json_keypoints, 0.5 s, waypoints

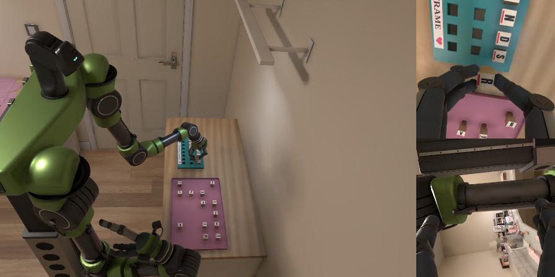R 177 -250 582, -95 29 -11, 10 -4 -99, 126, tips 0 -75 146, 12 74 147, -12 74 147. L 492 513 93, -5 1 -100, 100 7 -5, 17, tips 0 17 144, 12 -17 146, -12 -17 147. Base. Camera 348 -690 1410, 12 71 -69, 99 -7 10
{"right": {"points": [290.6, -284.8, 594.6, 169.2, -247.1, 654.3, 184.1, -252.3, 509.0], "thumb": [0.0, -74.8, 145.6], "index": [11.5, 73.6, 146.7], "middle": [-11.5, 73.6, 146.7]}, "left": {"points": [498.6, 511.6, 212.6, 510.6, 513.9, 91.8, 473.9, 511.3, 93.7], "thumb": [0.0, 17.1, 144.5], "index": [11.5, -16.7, 146.0], "middle": [-11.5, -16.8, 146.5]}, "base": [0.0, 0.0, 0.000]}

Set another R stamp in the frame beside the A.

{"right": {"points": [290.1, -284.5, 594.9, 168.5, -246.8, 654.4, 183.8, -251.6, 509.1]}, "left": {"points": [469.3, 625.6, 187.8, 476.0, 625.4, 67.5, 453.8, 625.2, 68.3], "thumb": [0.0, 6.8, 140.4], "index": [11.5, -6.8, 143.1], "middle": [-11.5, -7.5, 142.9]}, "base": [0.0, -0.1, 0.000]}
